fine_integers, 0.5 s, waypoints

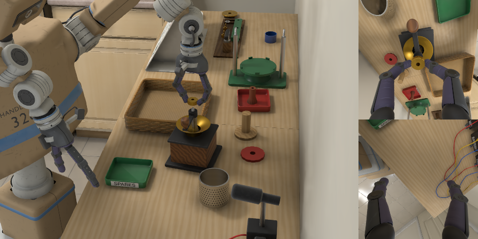R 349 -150 200, 27 11 -96, 94 -26 24, 126, tips 0 -74 146, 0 74 147. L 419 274 203, 0 0 -100, -99 -11 0, 23, tips 0 20 145, 0 -20 146. Base. Camera 1130 -925 1025, -45 71 -54, 86 52 -3
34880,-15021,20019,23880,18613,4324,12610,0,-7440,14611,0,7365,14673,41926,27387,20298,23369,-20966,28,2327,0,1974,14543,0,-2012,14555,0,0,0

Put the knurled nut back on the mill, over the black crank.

34891,-15010,20013,23880,18612,4318,12610,0,-7437,14613,0,7361,14675,41891,27341,19800,23363,-20970,27,882,0,352,13897,0,317,13628,1,0,2
